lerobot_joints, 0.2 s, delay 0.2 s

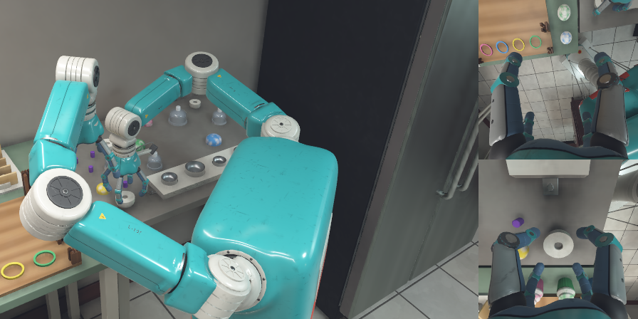R joints 94 55 -84 109 -82 80 154, 437 -168 50, 0 0 -100, -14 99 0, 75, tips 0 -44 123, 44 0 123, 0 44 123, -44 0 123. L joints 117 42 -67 85 -62 107 -15, 412 75 301, 0 0 -100, 0 -100 0, 126, tips 0 73 123, 73 0 123, 0 -73 123, -73 0 123. Torso joints 360. Base. Camera -101 949 1023, 17 -81 -57, -96 -27 10
{"right_j1.pos": 94.5, "right_j2.pos": 54.8, "right_j3.pos": -84.2, "right_j4.pos": 108.6, "right_j5.pos": -81.7, "right_j6.pos": 79.6, "right_j7.pos": 154.0, "right_grip.pos": 59, "right_thumb_x.pos": 0.0, "right_thumb_y.pos": -44.2, "right_thumb_z.pos": 123.1, "right_index_x.pos": 44.0, "right_index_y.pos": 0.0, "right_index_z.pos": 123.1, "right_middle_x.pos": 0.0, "right_middle_y.pos": 43.9, "right_middle_z.pos": 123.5, "right_ring_x.pos": -43.7, "right_ring_y.pos": 0.0, "right_ring_z.pos": 123.4, "left_j1.pos": 117.4, "left_j2.pos": 41.9, "left_j3.pos": -66.6, "left_j4.pos": 85.2, "left_j5.pos": -61.8, "left_j6.pos": 106.7, "left_j7.pos": -14.6, "left_grip.pos": 100, "left_thumb_x.pos": 0.0, "left_thumb_y.pos": 72.7, "left_thumb_z.pos": 123.1, "left_index_x.pos": 72.8, "left_index_y.pos": 0.0, "left_index_z.pos": 123.1, "left_middle_x.pos": 0.0, "left_middle_y.pos": -72.8, "left_middle_z.pos": 123.1, "left_ring_x.pos": -72.8, "left_ring_y.pos": 0.0, "left_ring_z.pos": 123.1, "t1.pos": 359.8, "forward.pos": 0.0, "left.pos": 0.0, "turn_left.pos": 0.0}

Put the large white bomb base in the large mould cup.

{"right_j1.pos": 93.1, "right_j2.pos": 54.2, "right_j3.pos": -85.1, "right_j4.pos": 108.9, "right_j5.pos": -83.9, "right_j6.pos": 78.2, "right_j7.pos": 154.2, "right_grip.pos": 50, "right_thumb_x.pos": 0.0, "right_thumb_y.pos": -37.2, "right_thumb_z.pos": 123.1, "right_index_x.pos": 37.4, "right_index_y.pos": 0.0, "right_index_z.pos": 123.1, "right_middle_x.pos": 0.0, "right_middle_y.pos": 37.6, "right_middle_z.pos": 123.5, "right_ring_x.pos": -37.0, "right_ring_y.pos": 0.0, "right_ring_z.pos": 123.5, "left_j1.pos": 117.4, "left_j2.pos": 41.9, "left_j3.pos": -66.6, "left_j4.pos": 85.2, "left_j5.pos": -61.8, "left_j6.pos": 106.7, "left_j7.pos": -14.6, "left_grip.pos": 100, "left_thumb_x.pos": 0.0, "left_thumb_y.pos": 72.7, "left_thumb_z.pos": 123.1, "left_index_x.pos": 72.8, "left_index_y.pos": 0.0, "left_index_z.pos": 123.1, "left_middle_x.pos": 0.0, "left_middle_y.pos": -72.8, "left_middle_z.pos": 123.1, "left_ring_x.pos": -72.8, "left_ring_y.pos": 0.0, "left_ring_z.pos": 123.1, "t1.pos": 359.8, "forward.pos": 0.0, "left.pos": 0.0, "turn_left.pos": 0.0}
